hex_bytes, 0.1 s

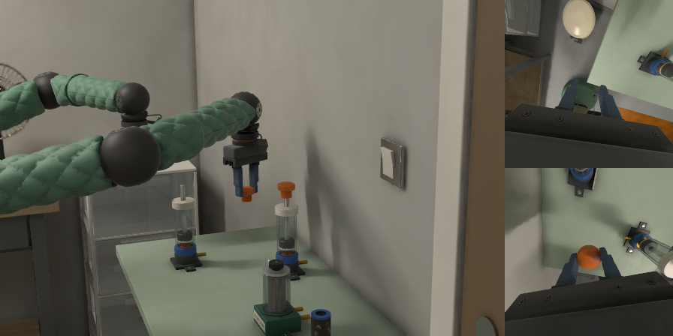R -27 553 1907, 1 100 0, -73 0 -68, 39. L -321 541 2026, 0 100 0, 40 0 -92, 38. Camera 724, -1 25 97, 100 2 0

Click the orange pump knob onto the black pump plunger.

7B18BC7577F67EA718FD7800800800800800800A85
